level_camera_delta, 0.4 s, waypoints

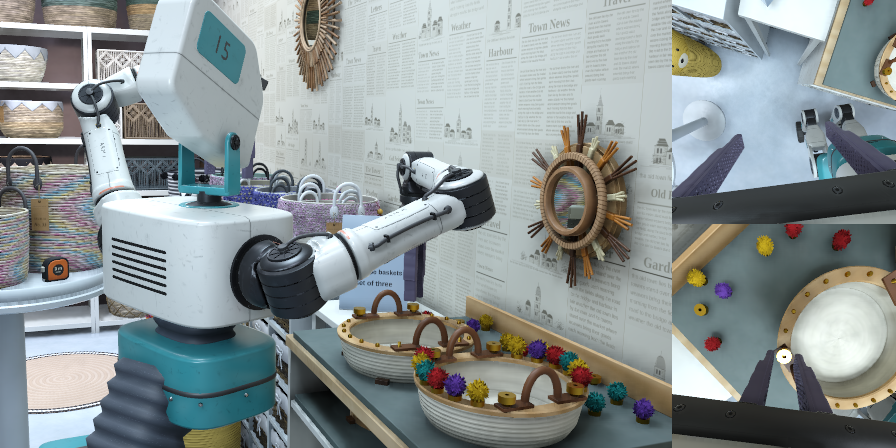R 166 349 1462, 0 100 0, -43 0 -90, 31. L -238 118 1625, 0 100 0, 70 0 -71, 128. Base. Camera 1274, 0 14 99, 100 -2 0

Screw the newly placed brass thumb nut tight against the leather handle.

R500516500500398500500 L500500500 B500500500
